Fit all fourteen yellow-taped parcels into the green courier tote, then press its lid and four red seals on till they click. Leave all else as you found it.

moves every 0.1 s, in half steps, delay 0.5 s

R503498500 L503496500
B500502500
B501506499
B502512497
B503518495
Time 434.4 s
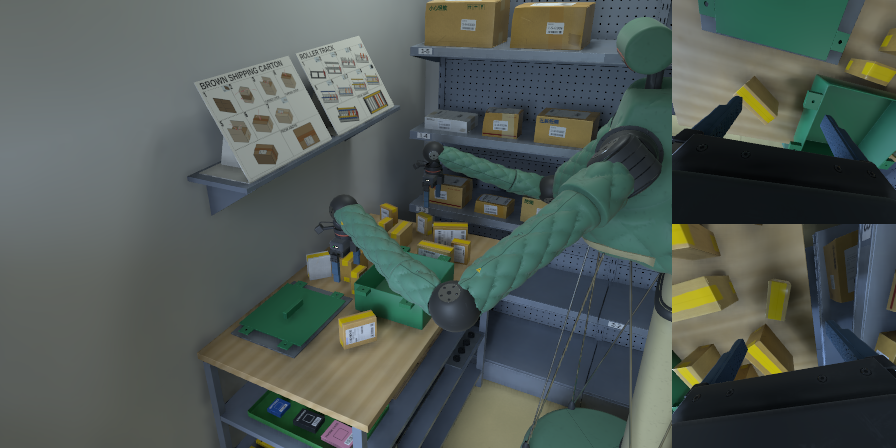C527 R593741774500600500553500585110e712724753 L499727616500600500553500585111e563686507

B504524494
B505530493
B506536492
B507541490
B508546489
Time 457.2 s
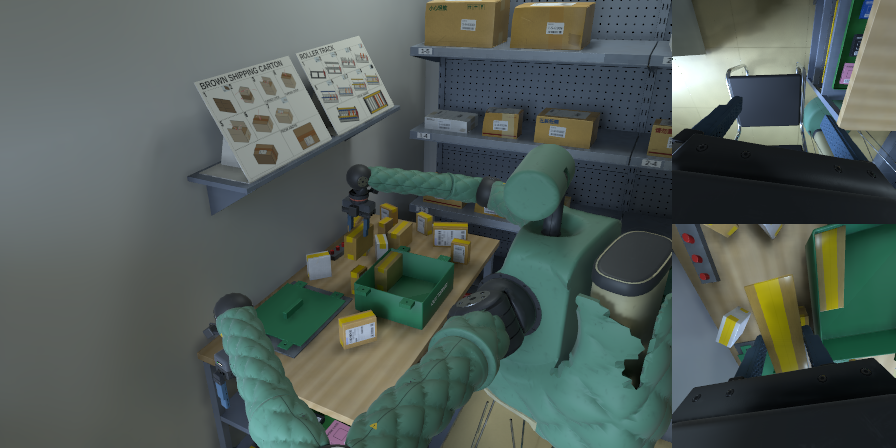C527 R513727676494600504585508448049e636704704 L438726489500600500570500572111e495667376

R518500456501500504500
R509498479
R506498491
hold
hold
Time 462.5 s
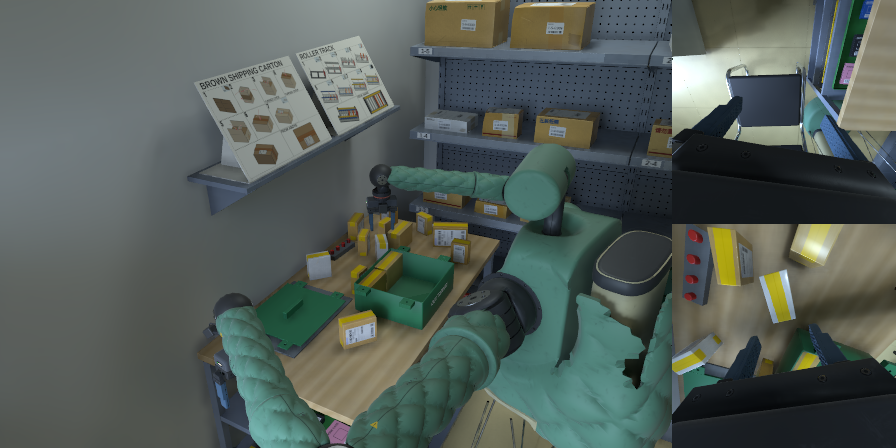C527 R535742715500600500600500504068e660703706 L438726489500600500570500572111e495667376

R503534508
R503514500
hold
hold
R503498500500500500463
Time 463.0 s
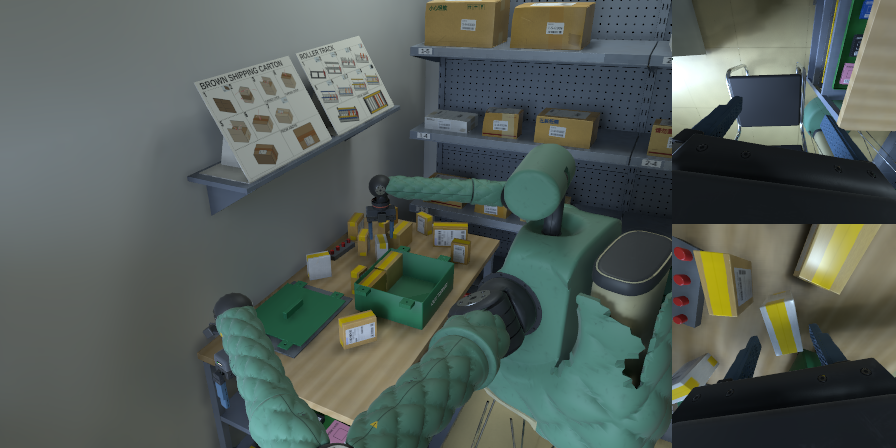C527 R534756723500600500600500504068e659708705 L438726489500600500570500572111e495667376

hold
hold
hold
hold
hold
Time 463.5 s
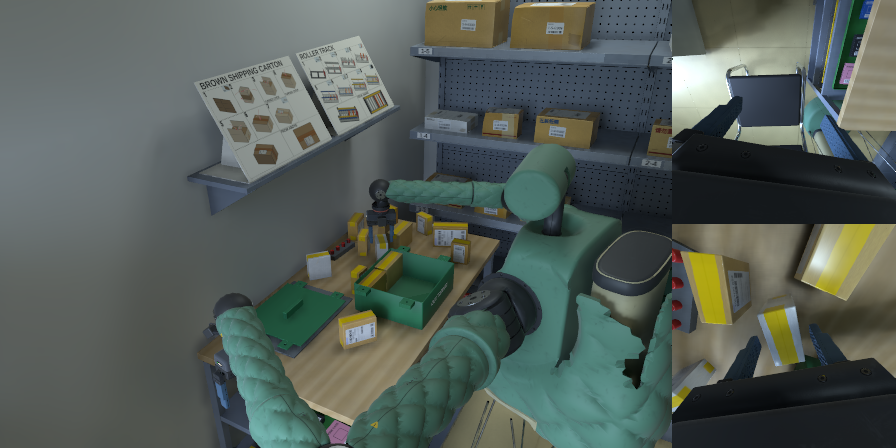C527 R534759723500600500600500504062e660709705 L438726489500600500570500572111e495667376

R503484500
R503464500
R502434499
R503410498
R503394498e480460507
R505390497500502500500e485456506
R512402479501508502500e493464505
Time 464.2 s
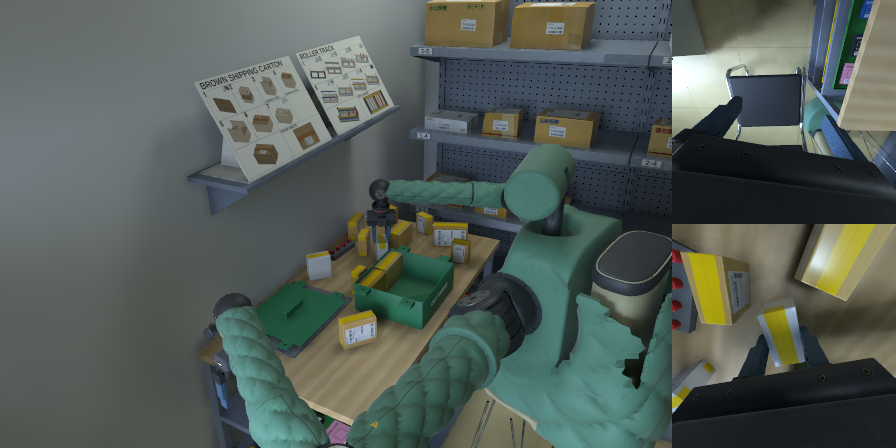C527 R534757724500600500600500504043e660708705 L438726489500600500570500572111e495667376

R520420459502516503500
R532454434502524506500
R540480414503530508500
R546498402503534508500
R546502399501536509500e544508496
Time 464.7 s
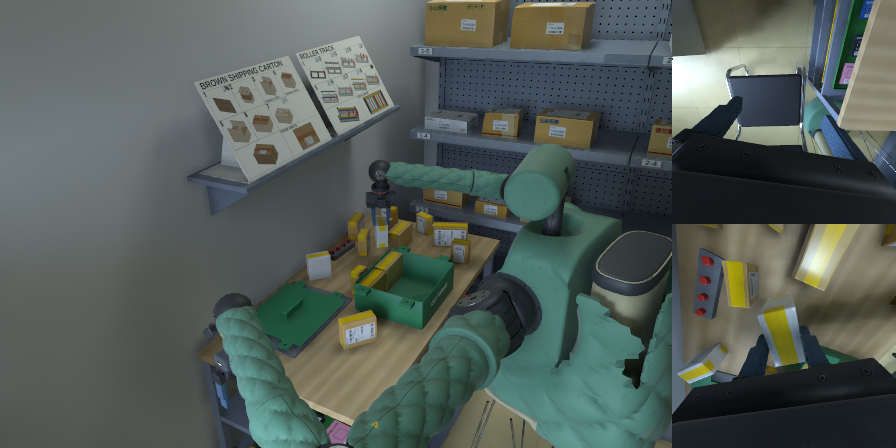C527 R534737723500600500600500504043e659701706 L438726489500600500570500572111e495667376

R546504399500536510500e541506496
R545506400500534510500e538508495
R543506404500532510500
R540504411500532510500
R532504434500524507500
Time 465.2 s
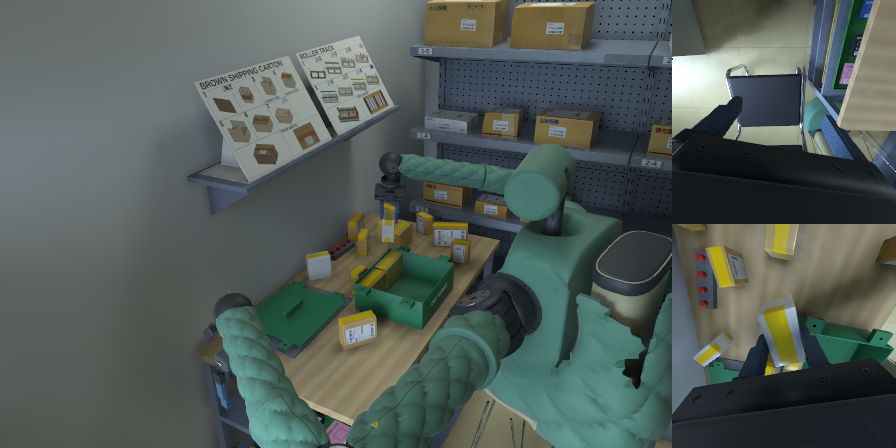C527 R542726706495600504598505482043e668699706 L438726489500600500570500572111e495667376

R521502456500514503500
R511498480498508501500
hold
R504498499
R504498499
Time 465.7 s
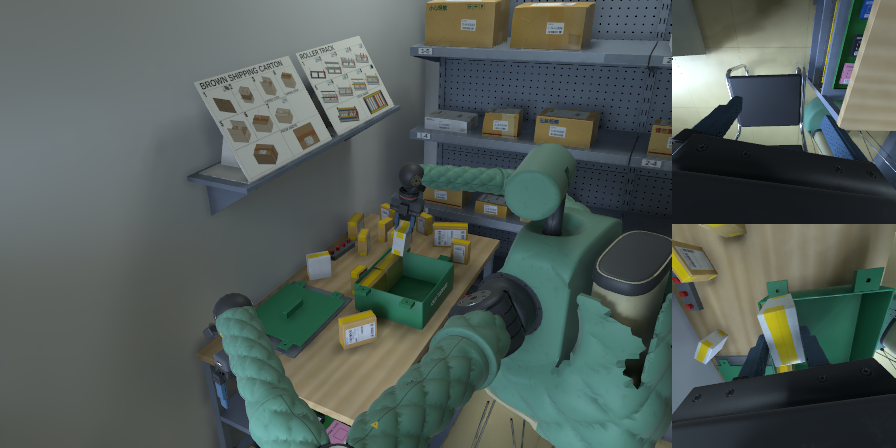C527 R552727681488599508588514454043e679700705 L438726489500600500570500572111e495667376

hold
hold
hold
R503512500
R504528499
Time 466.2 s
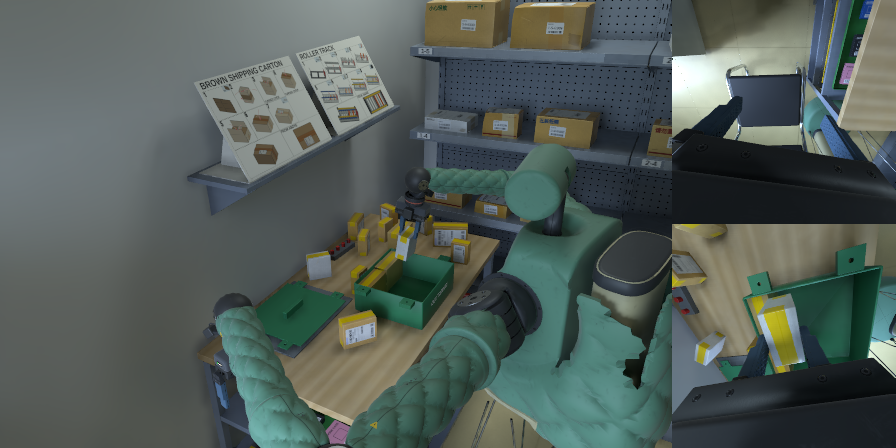C527 R555728675487599508584515447043e680701704 L438726489500600500570500572111e494667376

R504550499
R504568499
R503578500e504528495
R503582500e507526495
R501572504
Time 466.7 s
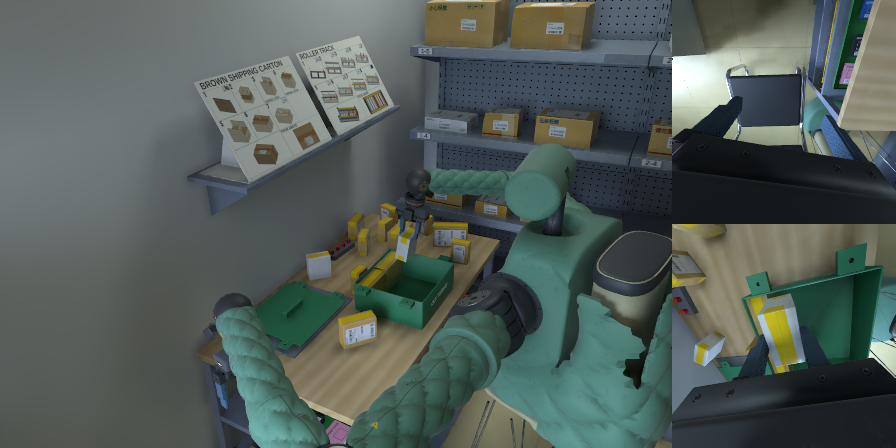C527 R555731675487599508584515448043e681702704 L438726489500600500570500572111e495667376

R500564507
R500544507
R501530504501500502510
R502510503501500502506
R503502500
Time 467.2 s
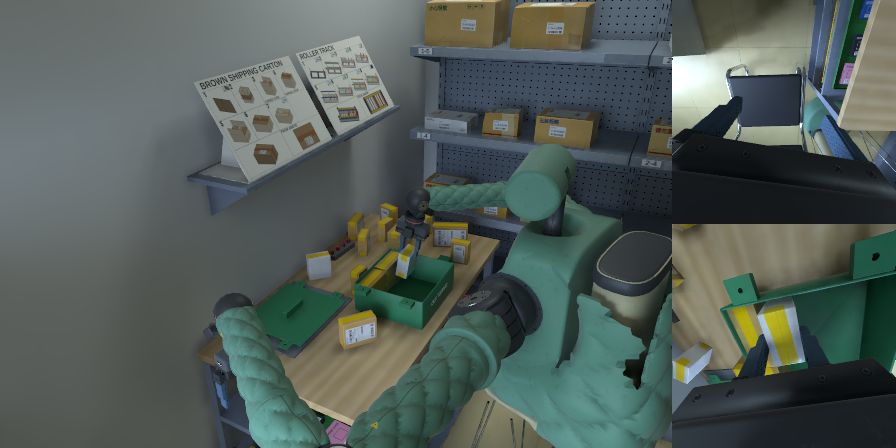C527 R555750675487599508584515447043e684708703 L438726489500600500570500572111e495667376

hold
hold
R503498500
hold
hold
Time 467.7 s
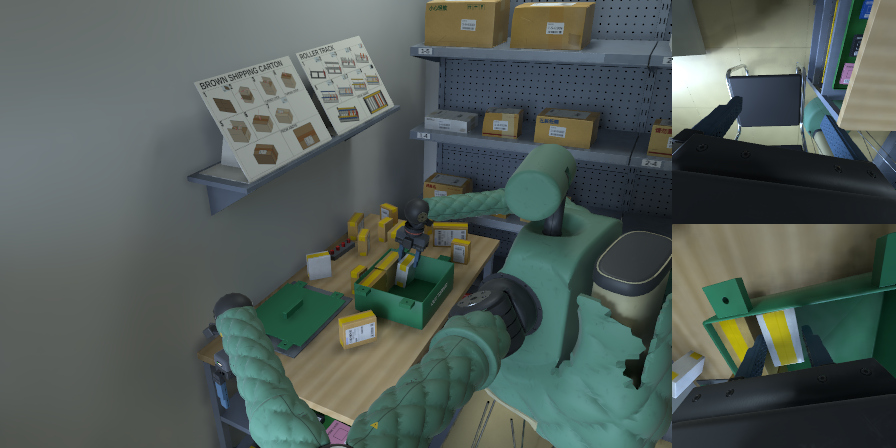C527 R555757677487599509584516448049e684711702 L438726489500600500570500572111e495667376

R503480500
R503460500
R500436497500498500500
R499426491500492500500
R493434480502482499500
R487452470502474496503e461482510
R484472463504466495500
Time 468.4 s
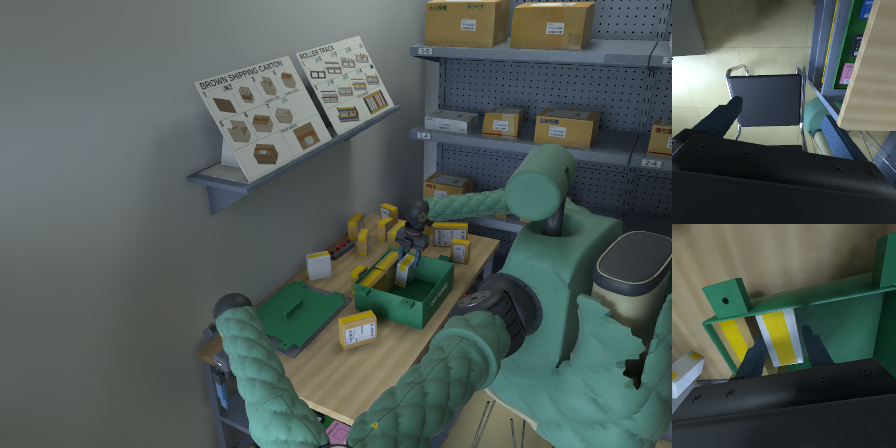C527 R555755677487599509584516448049e684710702 L438726489500600500570500572111e495667376

R481486459504462495500
R482496457504460495500
R481498455504460495500
R481498455502460496500
R481498455502460496503
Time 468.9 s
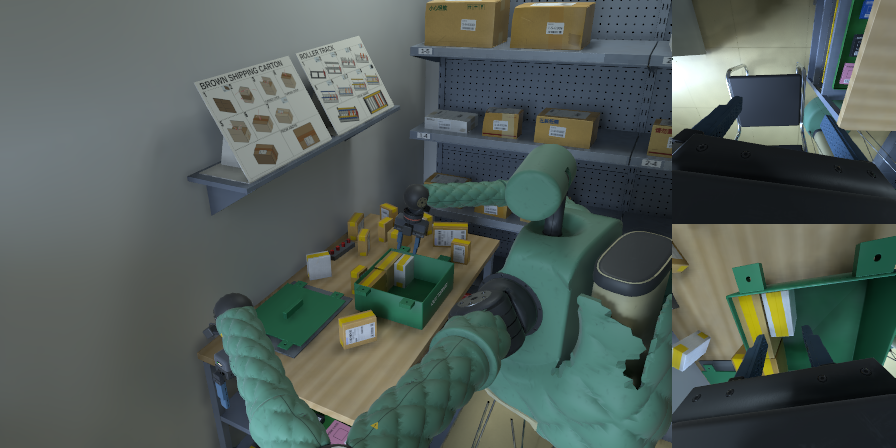C527 R552741672487599508590515460052e678705704 L438726489500600500570500572111e495667376

R480498458502460496500
R480498458504460495500
R482498457503460493500e448498502
R481498455501460494500
R481498455502460496500
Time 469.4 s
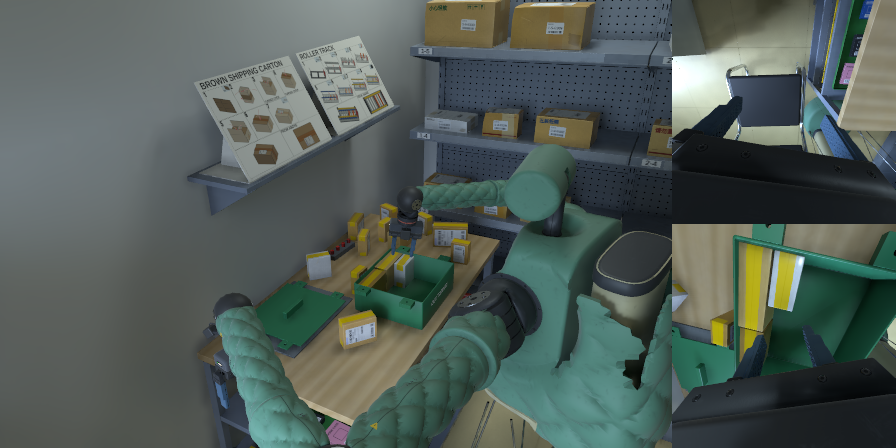C527 R547740661489599507599511494052e667706705 L438726489500600500570500572111e495667376

R482498457502460496503
R482498457502460496500
R479498456500460497500
R480498458500460497500
R482498457500460497500
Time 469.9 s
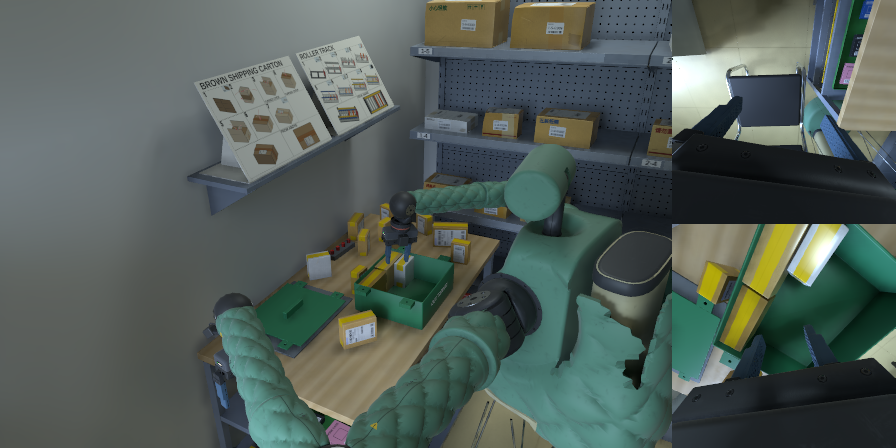C527 R541740651492599506596507527055e657706705 L438726489500600500570500572111e495667376

R482498457502462496500
R482498457502460496503e447496494
R482496457500460497500e448494492
R482496457500460497504
R481498455499460496500
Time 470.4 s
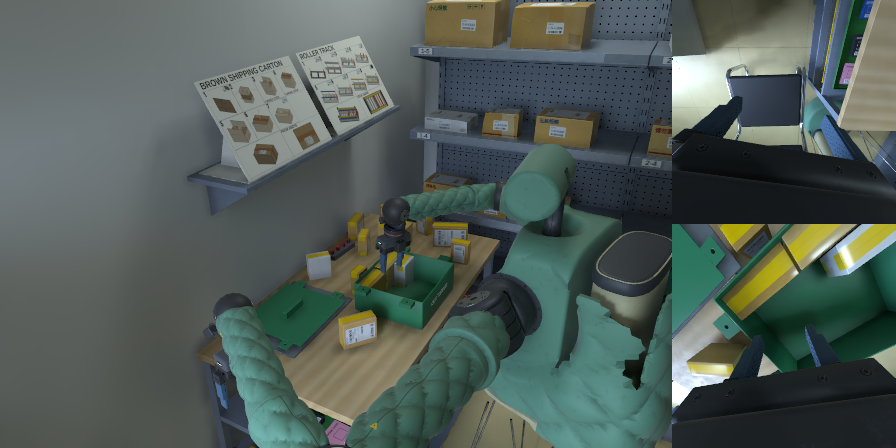C527 R535741639493600504579503562058e642707704 L438726489500600500570500572111e495667376

R480498458500462497500
R480498458500462497500
R481498455500460497500
R482498457499460498500
R482498457499460498503
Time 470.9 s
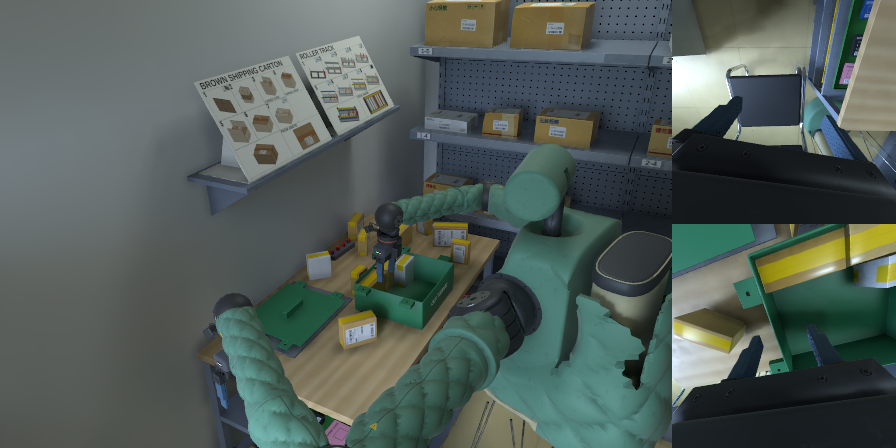C527 R530741627495600503552500586062e629705702 L438726489500600500570500572111e495667376

R481496455499458498500
R480496458500460497505
R480498458500460497500
R482498457499462498500
R483498458499462498500
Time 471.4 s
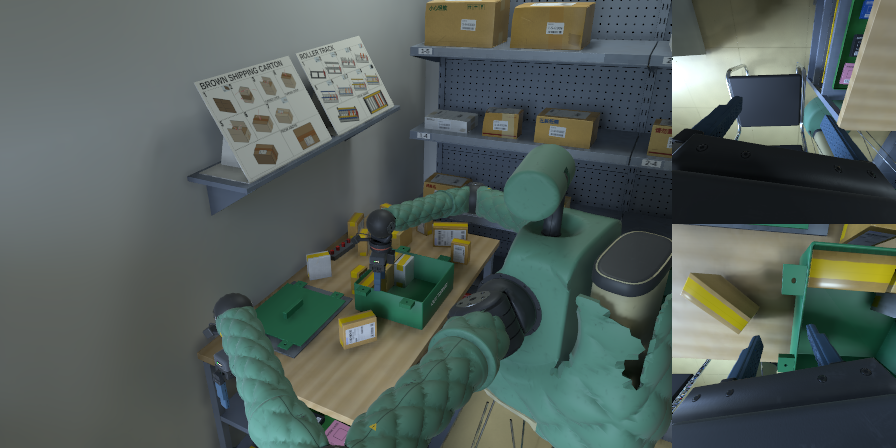C527 R524741616497600502519499598062e616706699 L438726489500600500570500572111e495667376

R484498460499464498500
R488498469499472498500e465496485
R493498480499482498500
R497496492
hold
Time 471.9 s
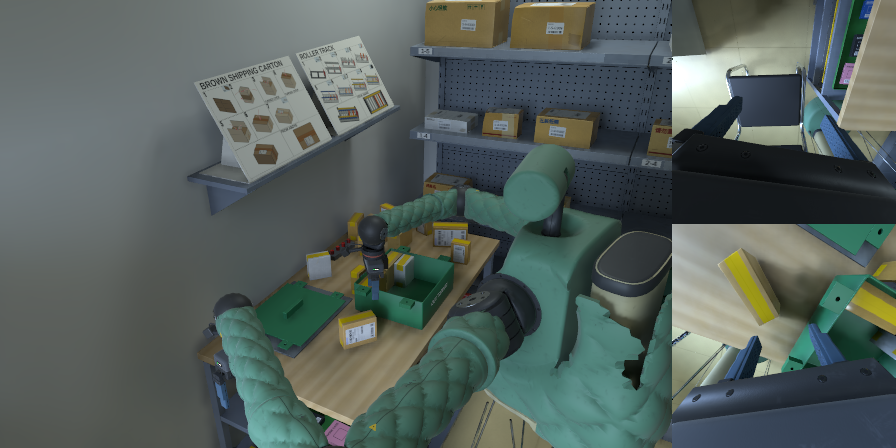C527 R518741605499600501484499599067e604705694 L438726489500600500570500572111e495667376

hold
hold
hold
R495506496
R485516493
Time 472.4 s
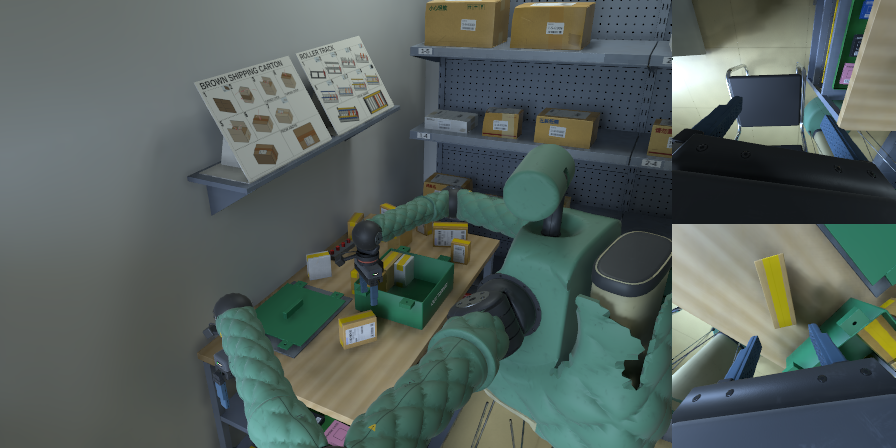C527 R515741600500600500466500594067e599704692 L438726489500600500570500572111e495667376

R470534489
R462548488
R465562488500502500500
R474564491
R487554495
R496536498
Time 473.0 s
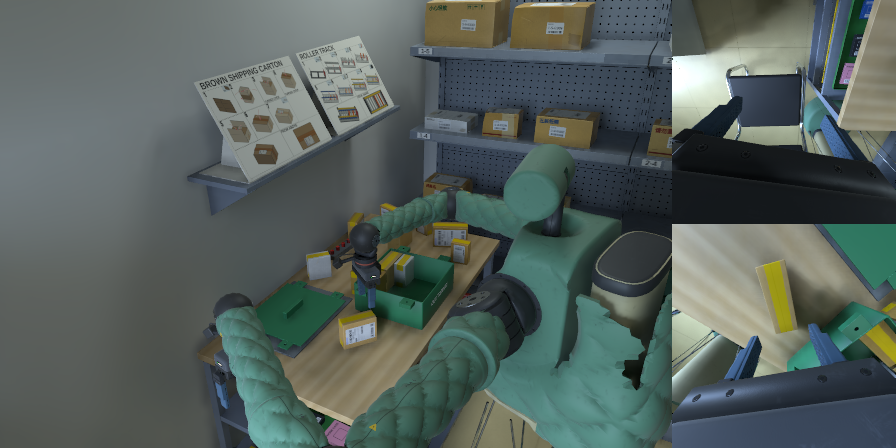C527 R512744598500600500466500594067e596706690 L438726489500600500570500572111e495667376

R502514499
hold
hold
R503498500500500503464
hold
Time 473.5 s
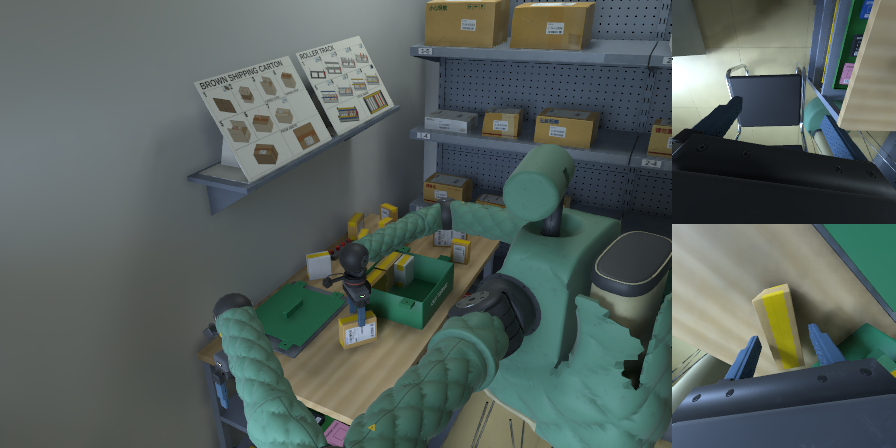C527 R505759596501600500467500594067e593714686 L438726489500600500570500572111e495667376

R503496500500500500500
hold
hold
hold
hold
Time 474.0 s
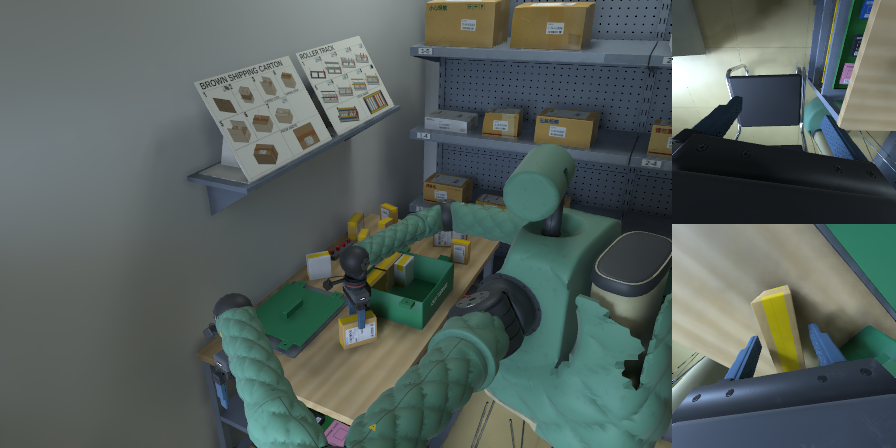C527 R505760596499600500467500594050e593715687 L438726489500600500570500572111e495667376

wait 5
R503480500
R503458500
R503428500
R503404500e480448499
R503388500e482440503
R506384505501498502500e485432503
R519404523501488502500e514412520
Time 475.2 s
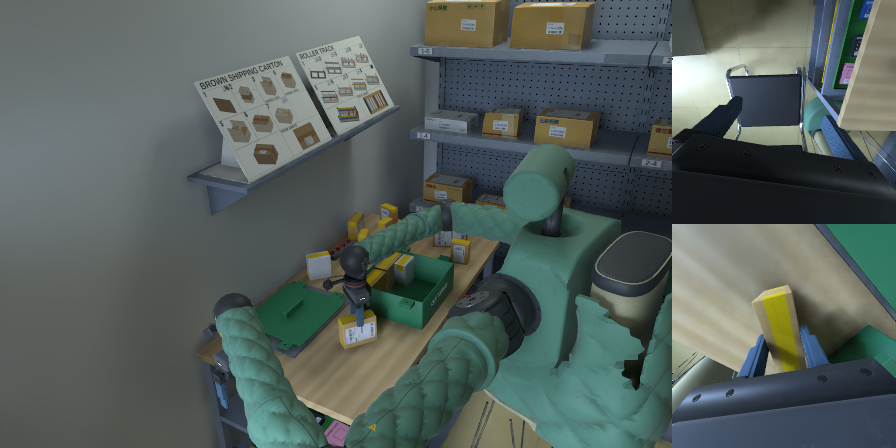C527 R505758596500600500467500594043e593713687 L438726489500600500570500572111e495667376

R532428549502480503500e541416530
R545458571503472505500e570448541
R556486583505466507500
R559498588507462507500
R558500589507460507500
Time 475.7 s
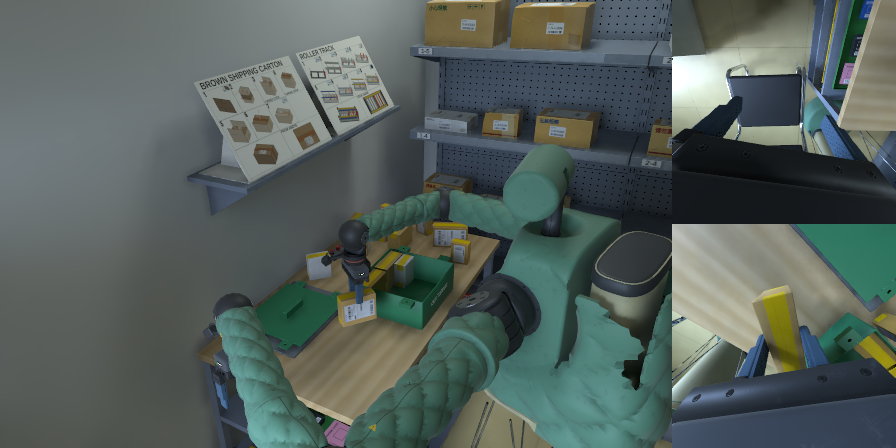C527 R506733597499600500466499594043e592696689 L438727489500600500570500572111e495668376

R555502586508462504500
R557502587509462506500e604498530
R557502585509464506500
R554502577508466504500
R540502557507476503500
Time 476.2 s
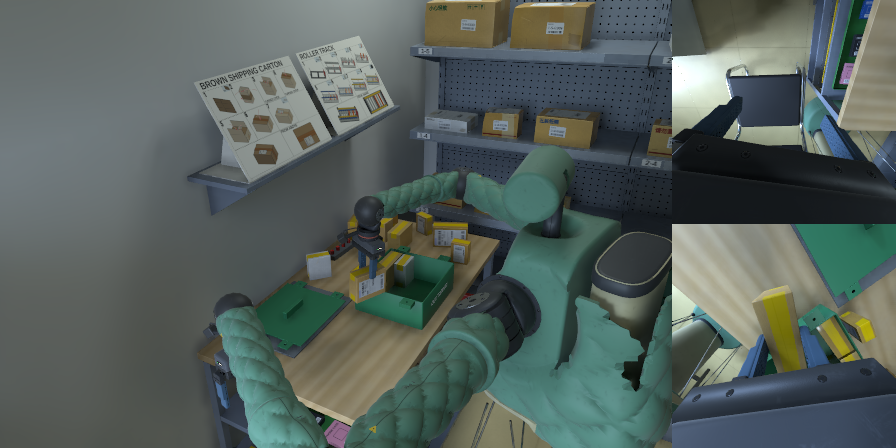C527 R516727614494600503444494582043e610689698 L438726489500600500570500572111e495668376

R525500539504484502500
R511498519503492500500
R506496508
hold
hold
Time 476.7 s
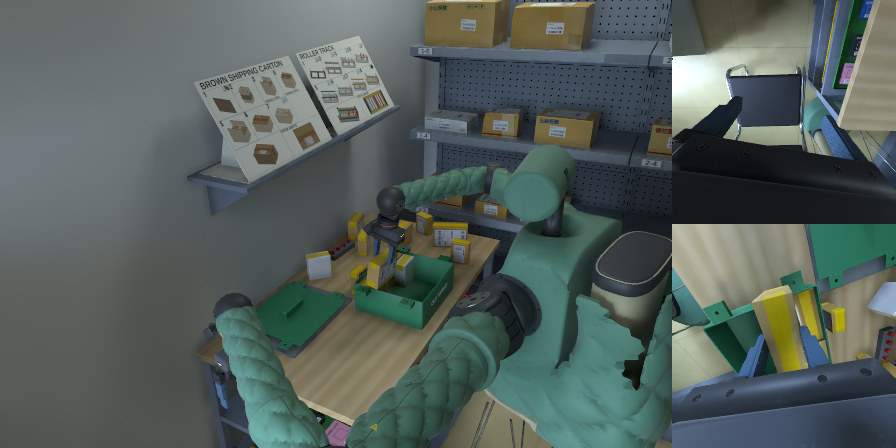C527 R531728637488599507419486557043e641690706 L439726489500600500570500572111e495668376

hold
hold
hold
hold
R503510500
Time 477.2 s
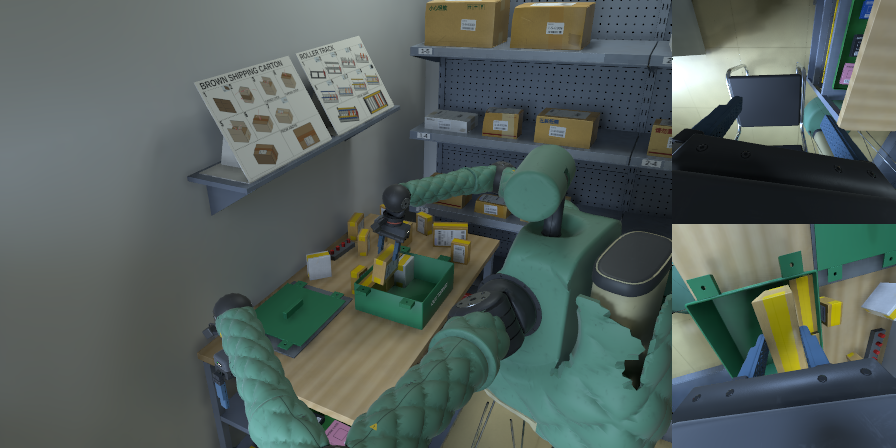C527 R533728641487599508416484552043e644690706 L438726489500600500570500572111e495668376

R504528499
R504550499
R503566500
R503578500e499542496
R502582499e500538497
R498576497
R493564497
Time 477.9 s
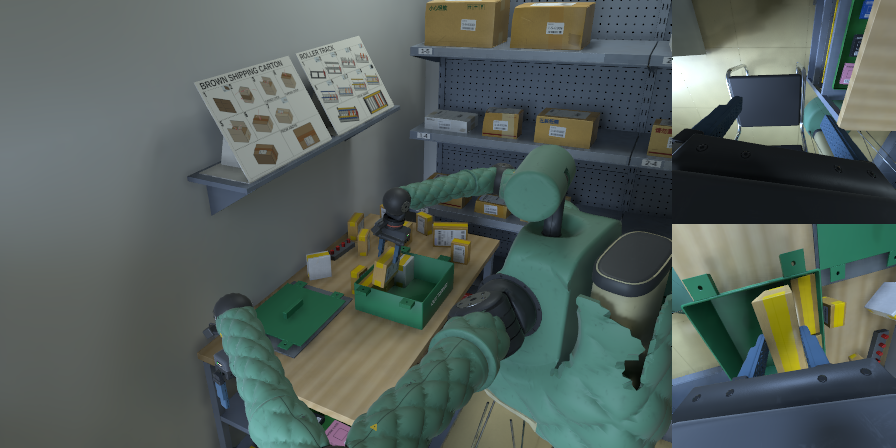C527 R533732641487599508416485552043e645691706 L438726489500600500570500572111e495668376

R493544497
R499528498501500502510
R502510499501500502506
hold
hold
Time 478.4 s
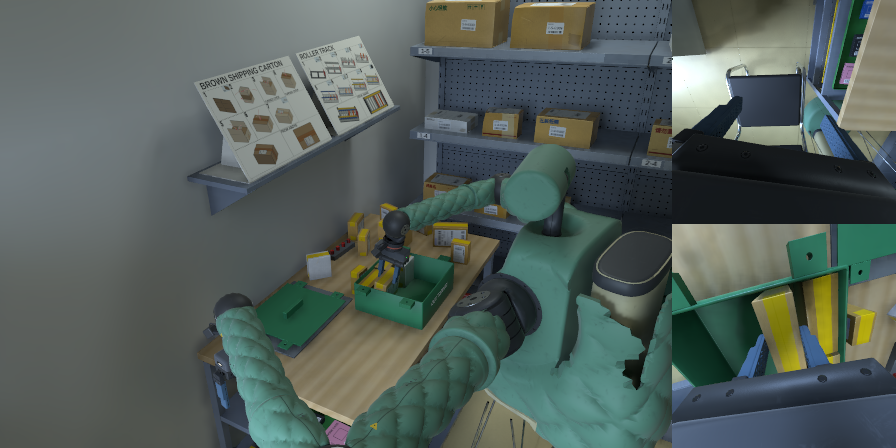C527 R532754641487599508416484553043e645702705 L438726489500600500570500572111e495667376

hold
hold
R502482499
R503462500
R504436502
R511422505498504501500
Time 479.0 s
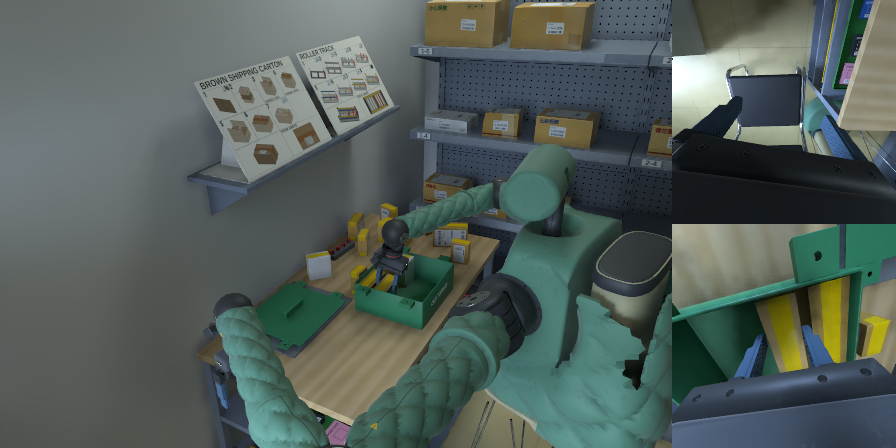C527 R532758640487599509416484552049e645704705 L438726489500600500570500572111e495667376

R528428519497512500500
R547448535494522499503e548472505
R566474552494530499500e578480506
R575488558493536500500
R581498560493538500500
R581500560494538499503
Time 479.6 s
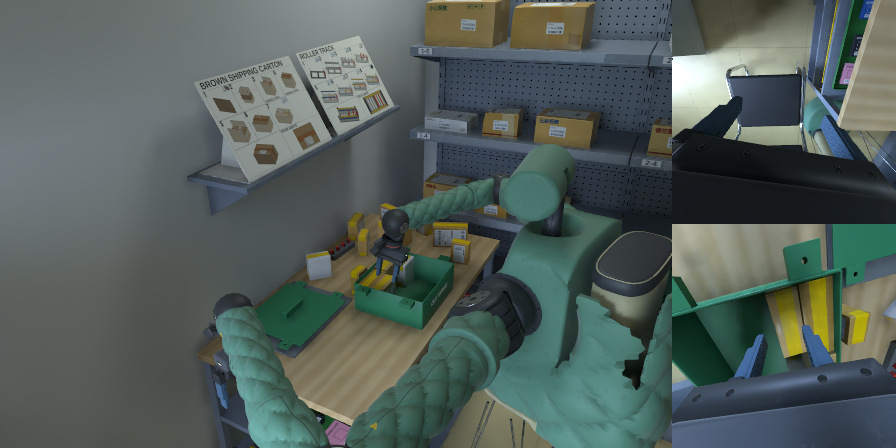C527 R533745641486599508417484554049e647698706 L438726489500600500570500572111e495667376

R581500560494538499500
R580500559493538497500
R580500561493538497500
R579500560496538498504e591490480
R581500563496538498500e592482477
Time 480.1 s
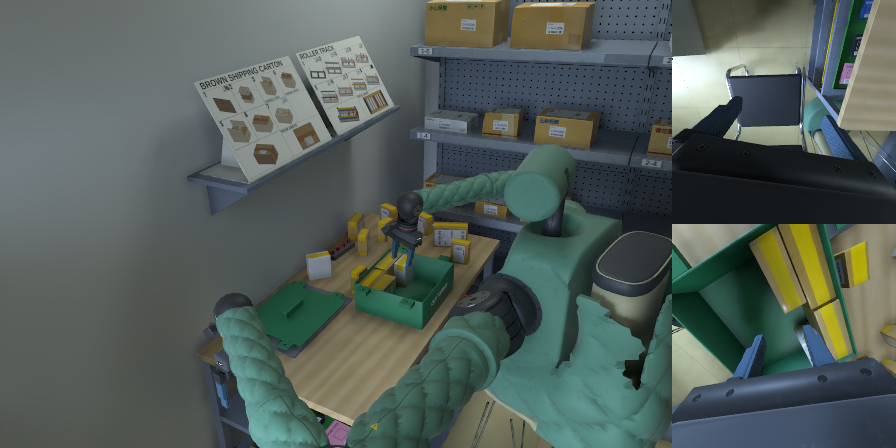C527 R550740655489599506436488576055e672695706 L439726489500600500570500572111e495668376

R581500560496538498500
R581500560494538499500
R580496561496538498503
R581500563495538496500
R579500560496538498500
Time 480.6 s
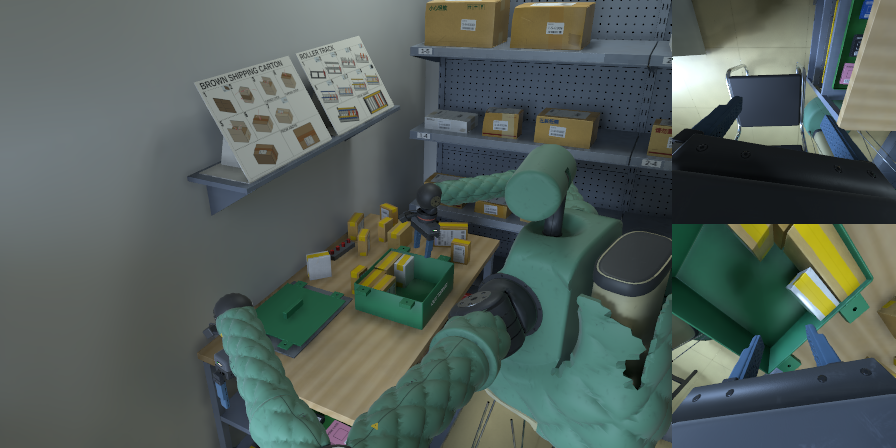C527 R570741670492600505465493593059e698692701 L438726489500600500570500572111e495667376

R581500560496540498500
R581500560498540497504
R581500560498538497500
R579500560498538497500
R576500556498536497500
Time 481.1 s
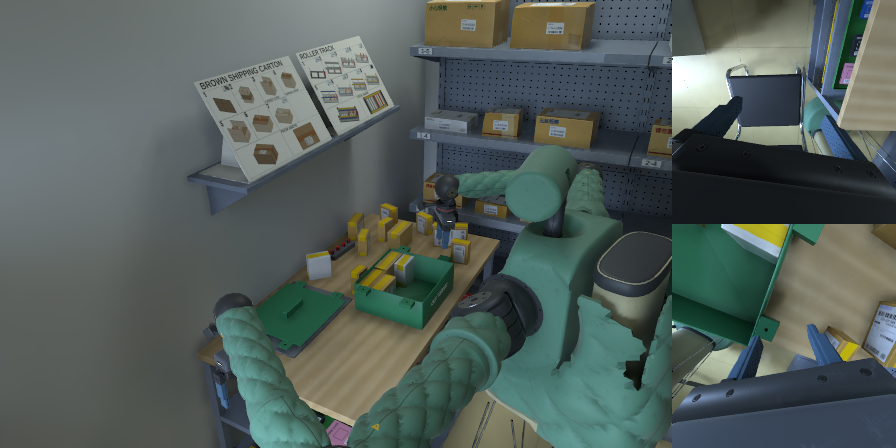C527 R590741685495600503498497600062e720690692 L438726489500600500570500572111e494668376

R570500551498532497500
R555498540498526497500
R537498528499518498500
R516498513
hold
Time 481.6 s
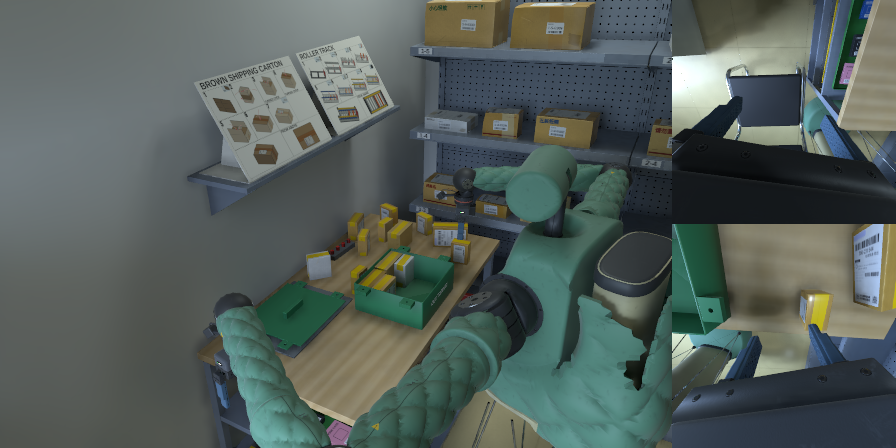C527 R610742701498600501532500595066e737687682 L439726489500600500570500572111e494668376

hold
hold
hold
hold
hold
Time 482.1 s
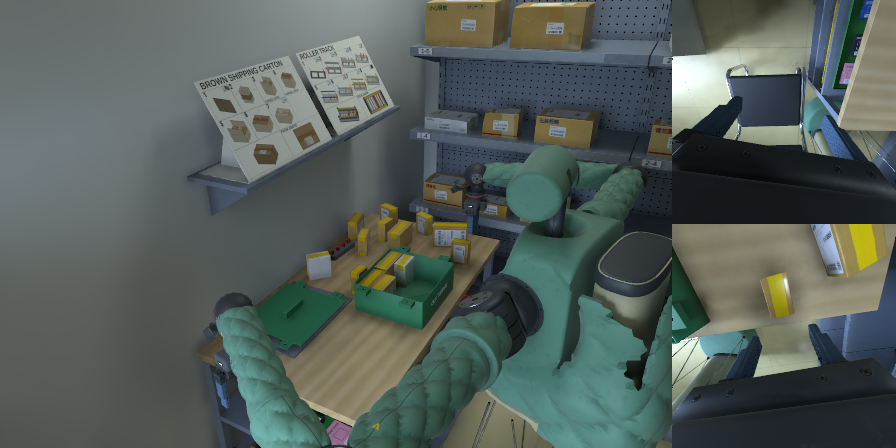C527 R620742708500600500547500588066e743686678 L438726489500600500570500572111e494668376

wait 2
R494508502500502500500
R485518506
R470534513500502500500e465506530
R463548521
R467562519500502500500
R476568512
R487554506
R497532502
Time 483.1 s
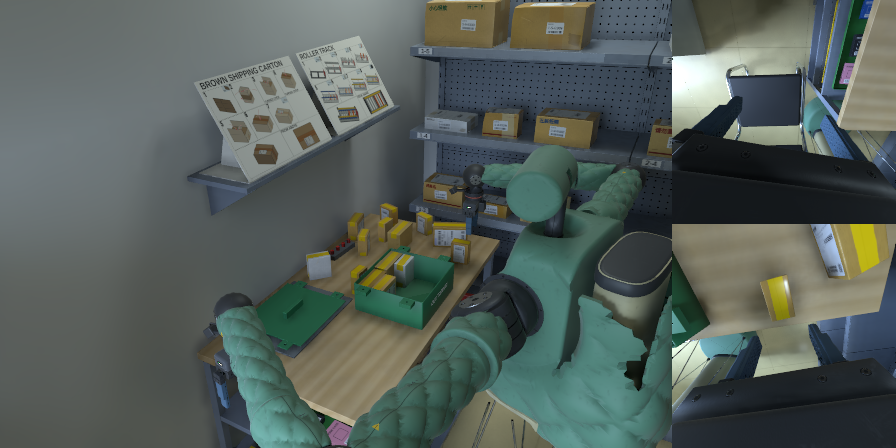C527 R618745709500600500548500588066e739687680 L439726489500600500570500572111e494668376

R502516499
hold
R502498499
R500496500501500502465
hold
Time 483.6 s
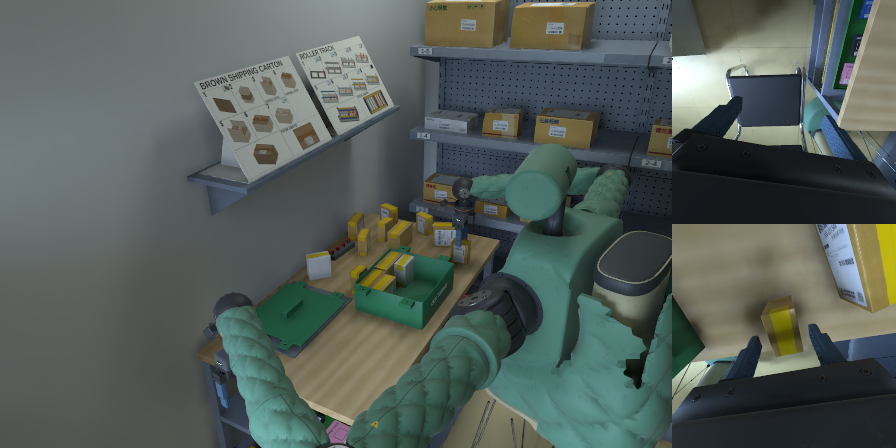C527 R611759713500600499549500587066e733690685 L438726490500600500570500572111e494667376

hold
hold
hold
hold
hold
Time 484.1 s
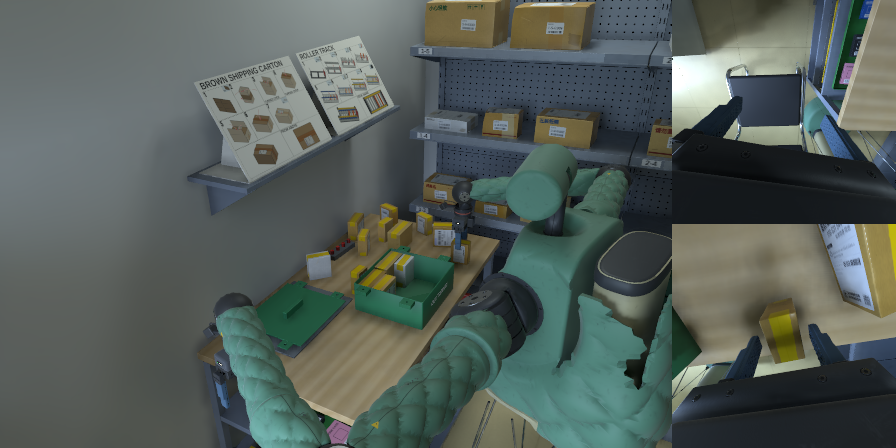C527 R611761713500600500549500587058e733690685 L438726489500600500570500572111e494667376

hold
R502482499
R502462499
R502432499
R502406499
R500388497
R498390494500498500500
R484402484500488500500
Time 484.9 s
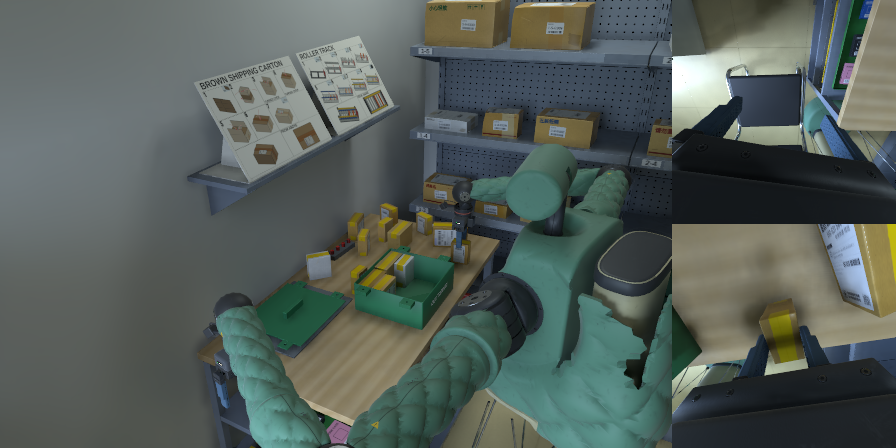C527 R611759713500600500549500587043e733689684 L438726489500600500570500572111e494667376

R469428473501478502500
R454458462501470502500
R446480455502464503500e452500529
R443494450504460502500e447502530
R443498450505460504500e449500528
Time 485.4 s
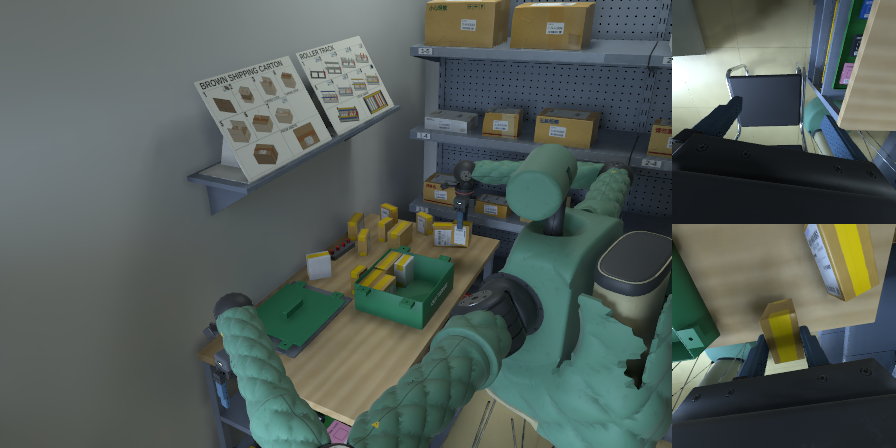C527 R610737713499600500549500587043e734687684 L439726489500600500570500572111e494667376

R444500451502462503500e451506527
R444498451502462503500
R445500453504462502500
R444502451505460504500
R446500450505460504500
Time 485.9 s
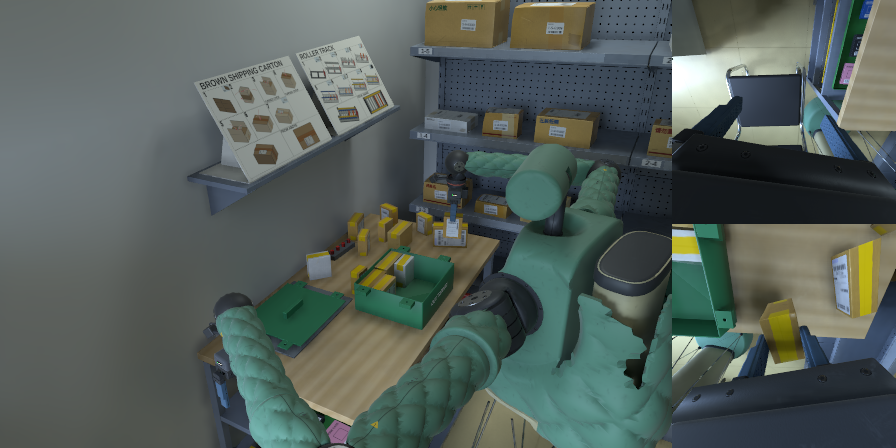C527 R597728702498600502520498598043e723686691 L438726489500600500570500572111e494668376

R444498451505462504500
R444500451504462502500
R443500450504460502500
R445500453507462503500e432502521
R446498455507462503500
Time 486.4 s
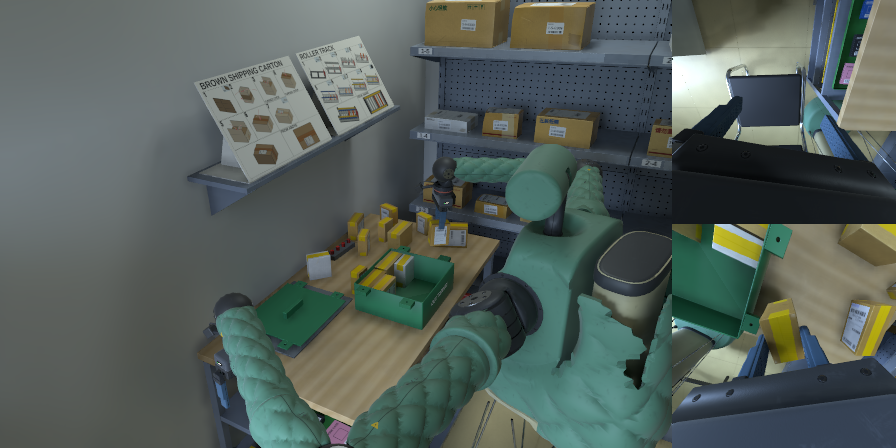C527 R584728691495600504489496599043e712688696 L438726489500600500570500572111e494668376

R447498452507462503500
R447500452506462501500
R445500453506462501500
R445500453506462501500
R448500454507464503500e426502510
